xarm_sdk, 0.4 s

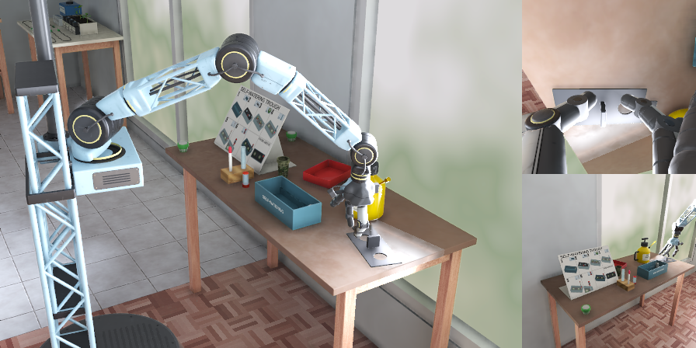R 804 -324 869, 1 10 -99, 10 99 10, 36, tips 0 -31 176, 30 123 158, 0 28 178, -30 116 165. Base. Camera -65 -1912 1855, 30 86 -41, 94 -33 0
arm.set_servo_cartesian([803.7, -324.3, 869.3, 174.1, -0.2, 174.1])
arm.set_gripper_position(202)
arm.move_thumb(0.0, -31.2, 175.8)
arm.move_index(30.3, 123.3, 158.3)
arm.move_middle(0.0, 28.3, 178.0)
arm.move_ring(-30.3, 115.6, 164.7)
base.move(0.0, 0.0, 0.0)

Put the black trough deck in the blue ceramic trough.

arm.set_servo_cartesian([859.8, -333.7, 870.4, 174.2, -0.2, 174.0])
arm.set_gripper_position(203)
arm.move_thumb(0.0, -31.1, 175.9)
arm.move_index(30.3, 124.9, 157.5)
arm.move_middle(0.0, 28.7, 178.1)
arm.move_ring(-30.3, 122.7, 159.1)
